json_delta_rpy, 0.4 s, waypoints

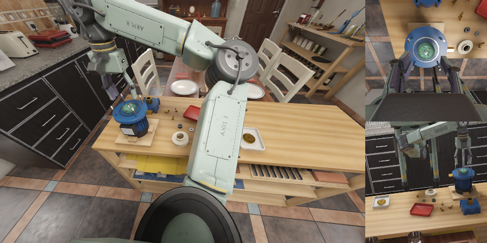R 601 260 228, 0 0 -100, -1 -100 0, 68. Base. Head 5 47. Camera 235 7 490, 68 6 -73, 9 -100 0

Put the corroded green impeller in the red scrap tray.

{"arm": {"position": {"x": -0.1, "y": -0.8, "z": -53.4}, "rotation": {"roll": 0.2, "pitch": 0.0, "yaw": 0.1}}, "base": {"forward": 0.1, "left": 0.0, "turn_left": 0.0}}
